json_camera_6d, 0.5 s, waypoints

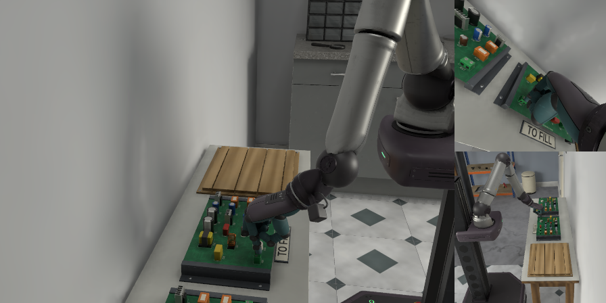R 64 195 930, -10 87 48, -98 -17 11, 0, tips 21 44 80, 17 47 124, 6 44 74, -10 40 66, -22 38 59. Base. Camera 586, -1 -92 -39
{"arm": {"position": [0.064, 0.195, 0.930], "rotation": [-0.180, 0.460, -0.869, -0.979, -0.170, 0.112], "gripper": 0.000, "thumb": [0.021, 0.044, 0.080], "index": [0.017, 0.047, 0.124], "middle": [0.006, 0.044, 0.074], "ring": [-0.010, 0.040, 0.066], "little": [-0.022, 0.038, 0.059]}, "base": [0.000, 0.000, 0.000]}

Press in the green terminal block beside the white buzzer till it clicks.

{"arm": {"position": [0.034, 0.175, 0.927], "rotation": [-0.174, 0.466, -0.868, -0.982, -0.151, 0.116], "gripper": 0.000, "thumb": [0.021, 0.044, 0.080], "index": [0.017, 0.049, 0.125], "middle": [0.006, 0.044, 0.074], "ring": [-0.010, 0.040, 0.066], "little": [-0.022, 0.038, 0.060]}, "base": [0.000, 0.000, 0.000]}
